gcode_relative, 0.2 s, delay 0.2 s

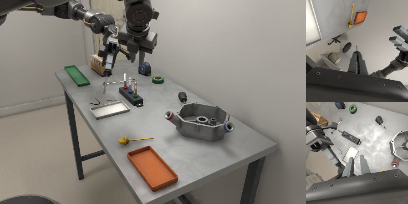R 548 -218 239, 21 48 -86, 68 -70 -23, 19. L 477 -123 187, -45 -82 -36, 9 -44 89, 4. Camera 181 -959 499, 45 77 -45, 87 -50 1

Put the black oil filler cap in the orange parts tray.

T1 G91 G1 X-21.0 Y7.4 Z0.2 A1.9 B-0.6 C5.6 S18.7
T2 G91 G1 X0.0 Y0.0 Z0.0 A0.0 B0.0 C0.0 S0.3
